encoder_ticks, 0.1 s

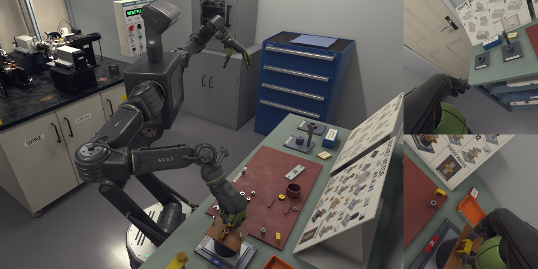R joints 114 102 -119 122 49 -69 48, 366 -507 108, -7 -16 -98, 92 -40 0, 9, tips 15 30 124, 15 65 125, 7 44 64, -10 41 57, -22 41 52. L joints 80 82 -38 137 90 -98 52, 333 302 306, 0 0 -100, -100 0 0, 96, tips 15 12 123, 21 -106 124, 4 -106 125, -13 -107 122, -28 -104 102. Torso joints 437. Base. Camera 376 -1083 775, -13 84 -53, 99 15 -1
3340,3212,699,3435,2606,1261,2593,9,15,30,124,15,65,125,7,44,64,-10,41,57,-22,41,52,2961,2985,1618,3602,3076,932,2635,96,15,12,123,21,-106,124,4,-106,125,-13,-107,122,-28,-104,102,437,0,0,2048

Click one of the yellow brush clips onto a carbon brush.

3338,3211,697,3433,2603,1266,2595,0,16,40,122,16,55,123,7,45,63,-10,41,57,-21,41,52,2961,2985,1618,3602,3076,932,2635,96,15,12,123,21,-106,124,4,-106,125,-13,-107,122,-28,-104,102,437,0,0,2048
